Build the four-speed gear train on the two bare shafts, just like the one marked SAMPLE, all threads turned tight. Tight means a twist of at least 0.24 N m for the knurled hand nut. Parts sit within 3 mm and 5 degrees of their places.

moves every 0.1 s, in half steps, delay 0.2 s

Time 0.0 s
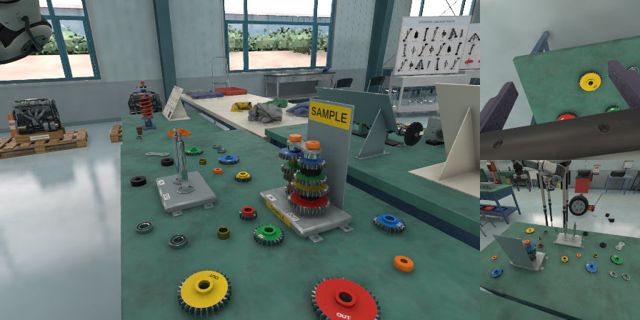C520 R444516298500600500456500590110e403481376

hold
B501502501
B504506503
B507512506
B511519509
B514526511
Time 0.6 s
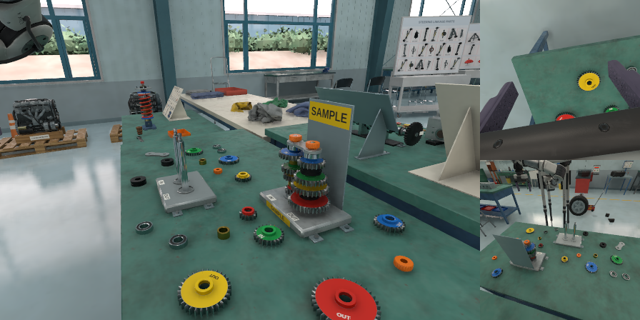C520 R444516301500600501455500589110e403481377

B518531514
B520535516
B522539518
B523542519
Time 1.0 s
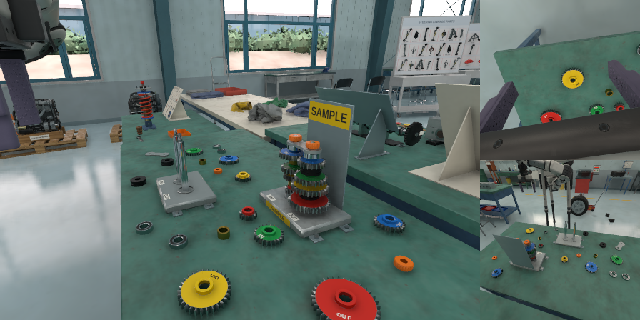C520 R444516318500600501452500588110e400481391

B524544520
B525544520
B525544520
B524543520
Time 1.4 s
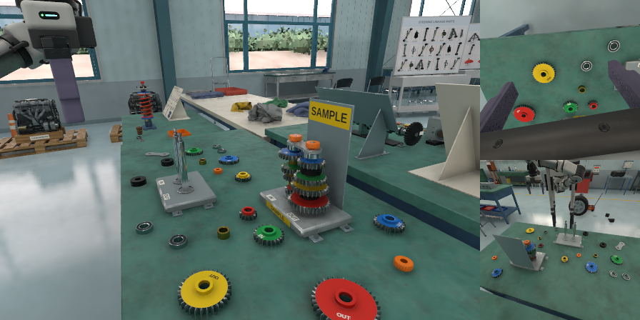C520 R442516345500600501447500585110e395481415

B523541519
B521538518
B519533516
B517529513
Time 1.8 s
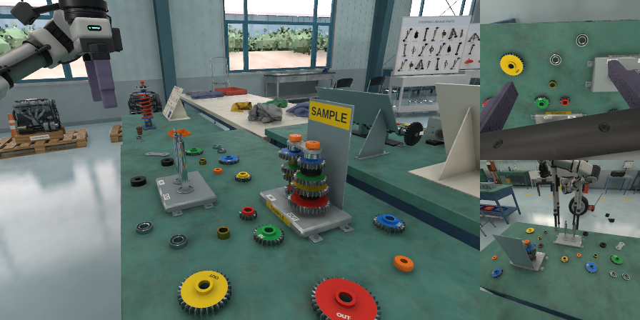C520 R439516373500600500443500582110e388481441

B514523511
B510518508
B506511505
hold
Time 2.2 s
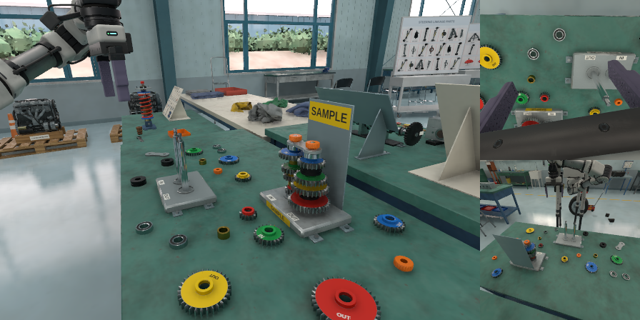C520 R437516391500600500440500580110e382481458

hold
hold
B500501500 E492499
E468498
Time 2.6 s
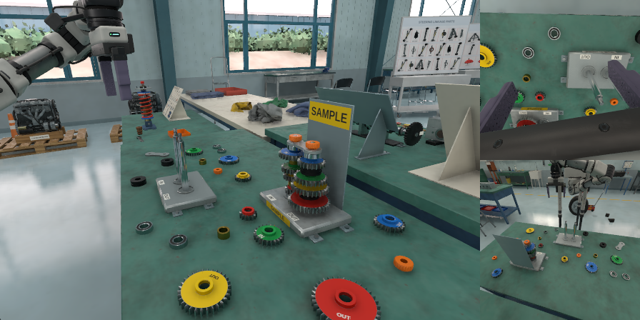C520 R436516393500600501439500579110e381481462

E434496
E402494
E383492
E384492
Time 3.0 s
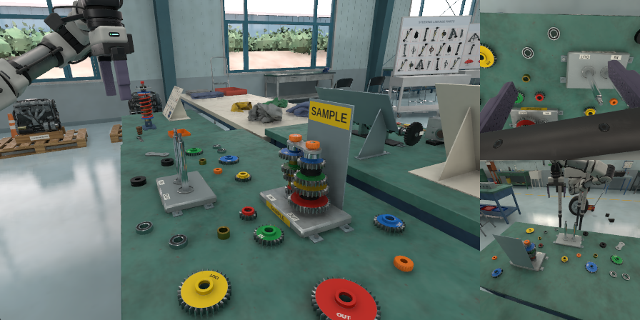C520 R436516394500600501439500579110e381481462

E405494
E441496
hold
hold
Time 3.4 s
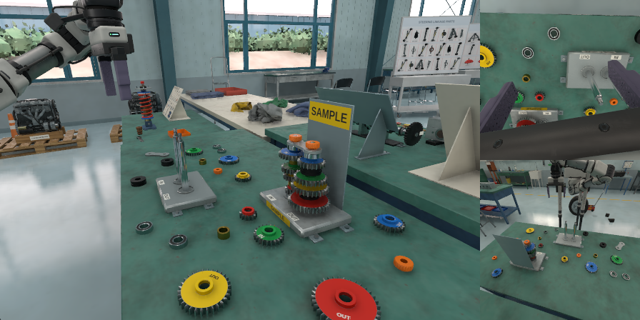C520 R436516394500600501439500579110e381481462

hold
hold
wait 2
R502512524500496500460
R505526551497488501460
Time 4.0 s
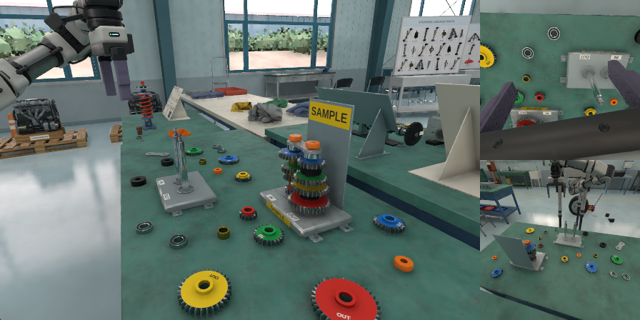C520 R436516394500600501439500579110e381481462

R510540578497474503460
R516544591494460504460
R520546597494450504500
R521546599493442506500
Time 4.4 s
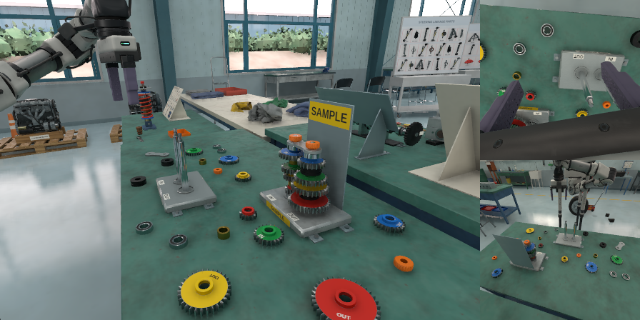C520 R437520403499600499432500574088e375486466

R524544598492438505500
R526542599490434503500
R527542600490432503500
R527542600489432502500
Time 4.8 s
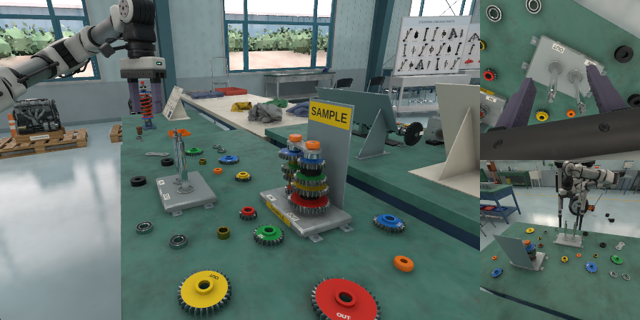C520 R441530423497600493409500542062e365492470

R530542598487432500500
R529542600486432497500
R529542600486432497500
R529542602485432495500
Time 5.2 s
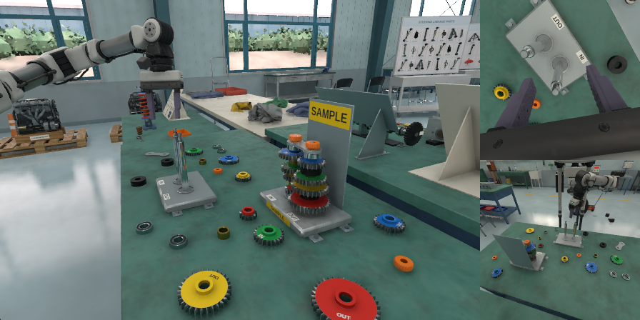C520 R446539444501599484400500495062e359498473

R529540602486432493500
R529540602484434490500
R531538603486434486500
R532540605487432484500
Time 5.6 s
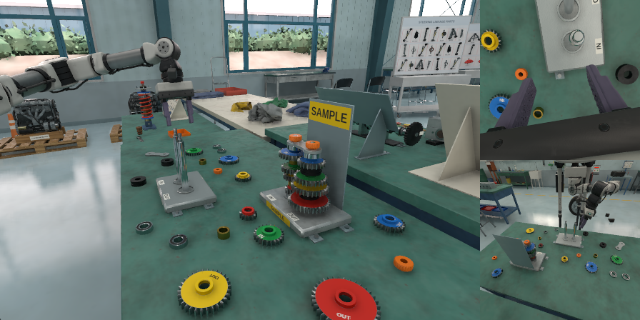C520 R452548465513596477414500449062e354505474

R531540607489432483500
R530538609492434482500
R528538608492434480500
R527536612495432479500
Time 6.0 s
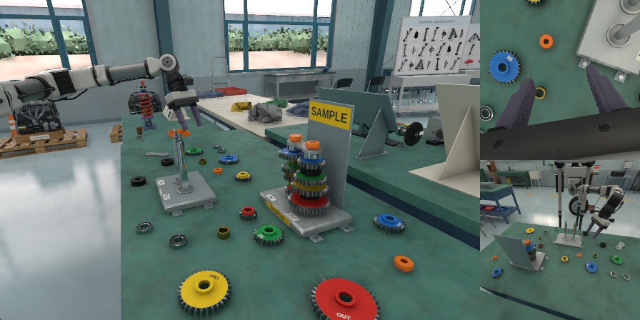C520 R457555483531592478442499418062e351513475

R526538614497432480500
R526538614499432480500
R526536614502432482500
R524536615504430482500
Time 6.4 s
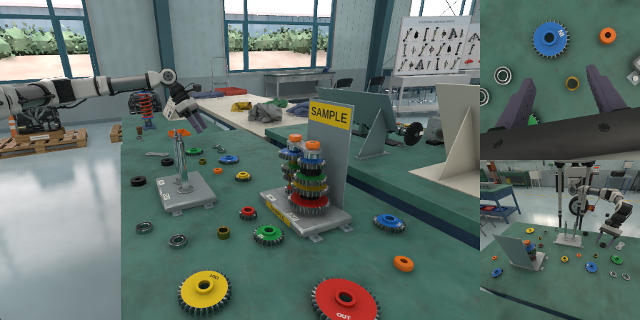C520 R463564509552585495492499400062e349519475

R526534616506430483500
R526534616507432486500
R524536615509432488500
R522538608510436489500
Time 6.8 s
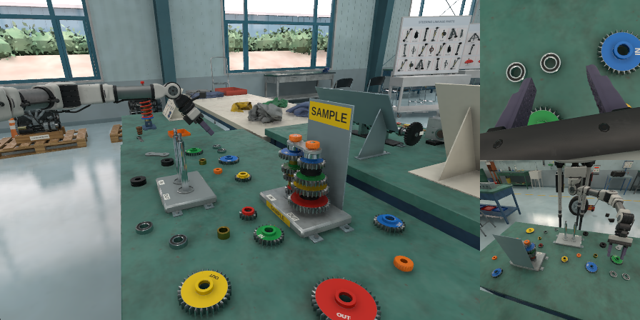C520 R467572533557579524540499408062e354522475

R518538585510448491500
R515534559508464495500
R509520529505480498500
hold
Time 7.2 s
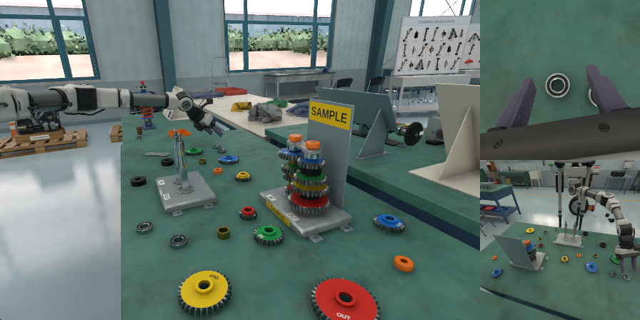C520 R471580555546572551574500433062e370525473

R504496501
hold
hold
hold
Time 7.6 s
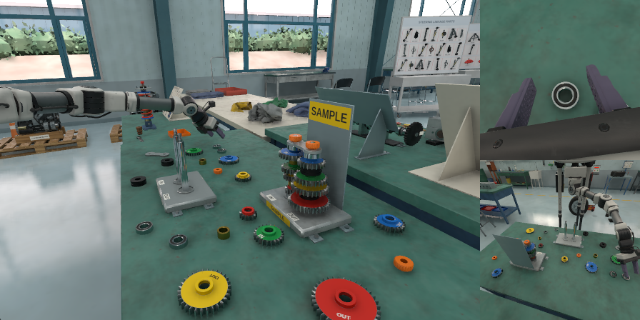C520 R472582558542571557580500440062e375526472

R501500498
R499508497
R495522496
R493536495
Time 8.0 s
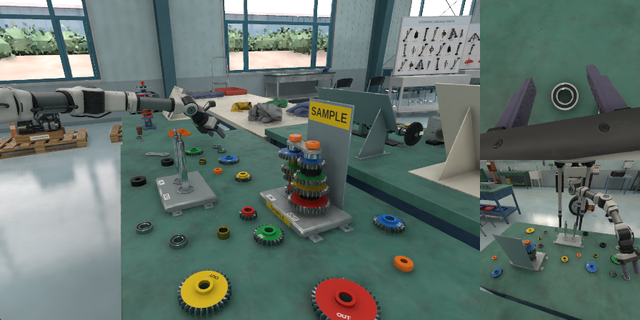C520 R472582558543570557580500440062e375526472

R493542495
R497542497
R499538497
R501526498
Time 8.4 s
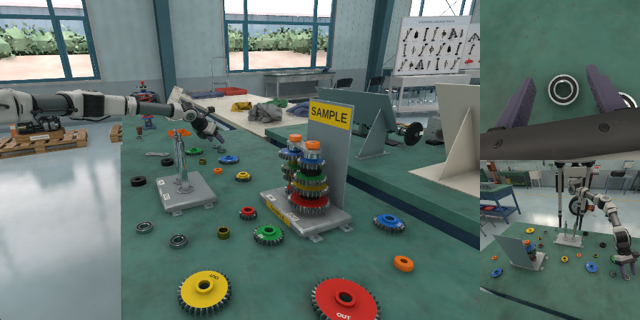C520 R471590557543570557580500440062e374529472

R500514500
hold
hold
hold
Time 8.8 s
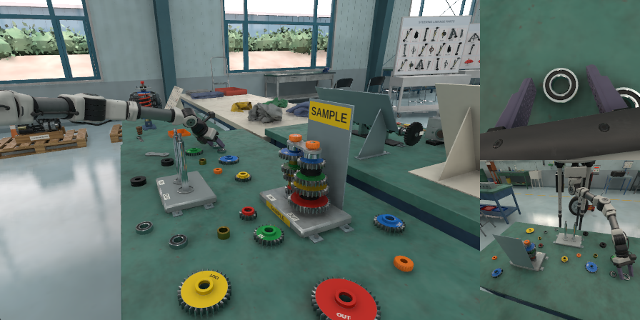C520 R471594557543570557580500440062e375532471

R500498500500500500460
R500500500500500500460
R500500500500500500460
hold
R500500500500500500460
R500500500500500500490
R498488493500502500490
